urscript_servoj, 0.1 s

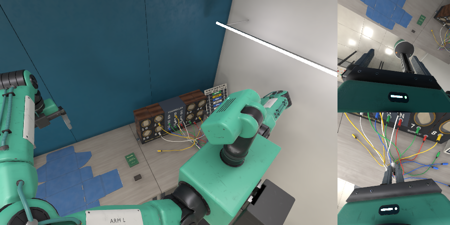R joints -2 83 -39 119 39 -36 43, 430 -440 203, 45 10 -89, 21 -98 0, 11. L joints -18 137 33 87 134 -98 21, 528 397 780, 0 0 -100, 0 -100 0, 110. Torso joints 867. Base. Camera -34 391 1283, 50 -50 -70, -70 -71 1
servoj([-0.0421, 1.4569, -0.6804, 2.0828, 0.6788, -0.6272, 0.7444]) # right
rq_move(229) # right
servoj([-0.3160, 2.3878, 0.5770, 1.5136, 2.3369, -1.7045, 0.3697]) # left
rq_move(0) # left
set_torso([0.867])
set_base([0.000, 0.000, 0.0000])

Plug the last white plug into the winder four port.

servoj([-0.0652, 1.5201, -0.6647, 2.0145, 0.7047, -0.5825, 0.8572]) # right
rq_move(255) # right
